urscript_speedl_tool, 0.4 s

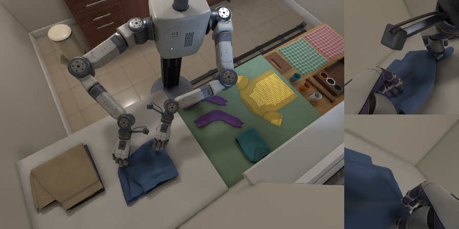R -216 887 92, -7 93 -35, -17 -36 -92, 6, tips 17 41 122, 20 62 125, 4 63 124, -13 60 122, -28 60 109. L -65 879 187, -26 91 -32, 14 36 92, 49, tips 15 -15 124, 21 -79 125, 4 -79 125, -13 -80 121, -27 -81 109. Base. Camera 914, 3 93 37, 100 -3 0

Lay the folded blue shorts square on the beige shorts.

speedl(in_tool([-0.003, 0.003, -0.009, 0.00, 0.00, 0.00]), a=5) # right
rq_move(255) # right
set_thumb([0.000, 0.000, 0.000]) # right
set_index([0.000, 0.000, 0.000]) # right
set_middle([0.000, 0.000, 0.000]) # right
set_ring([0.000, 0.000, 0.000]) # right
set_little([0.000, 0.000, 0.000]) # right
speedl(in_tool([-0.001, -0.001, -0.042, 0.00, 0.00, 0.00]), a=5) # left
rq_move(103) # left
set_thumb([0.000, 0.006, 0.000]) # left
set_index([0.000, -0.007, 0.000]) # left
set_middle([0.000, -0.006, 0.000]) # left
set_ring([0.000, -0.006, 0.000]) # left
set_little([0.000, -0.007, 0.000]) # left
set_base([0.000, 0.000, 0.000])
